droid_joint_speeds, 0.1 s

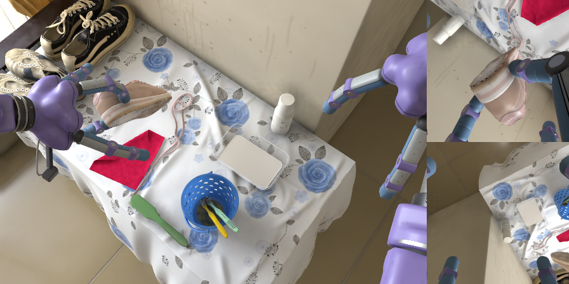R joints 31 15 70 58 -127 -47, 648 -397 354, 0 0 -100, 6 100 0, 195, tips 0 -110 179, 109 0 179, 0 109 179, -109 0 179. L joints 5 -2 70 59 -51 -53, 630 104 188, 57 -51 -64, -50 41 -76, 48, tips 0 33 178, 116 0 177, -1 -34 177, -125 0 174. Camera 263 -214 953, 42 13 -90, 28 -96 -1

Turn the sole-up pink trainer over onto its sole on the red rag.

[0.00, 0.00, 0.01, 0.01, -0.01, 0.01, 0.00, 0.000, 0.000, 0.000, 0.000, 0.000, 0.000, 0.000, 0.000, 0.000, 0.000, 0.000, 0.000, -0.01, 0.00, 0.02, -0.02, 0.01, -1.76, 0.83, 0.000, 0.000, 0.000, 0.000, 0.000, 0.000, 0.000, 0.000, 0.000, 0.000, 0.000, 0.000]
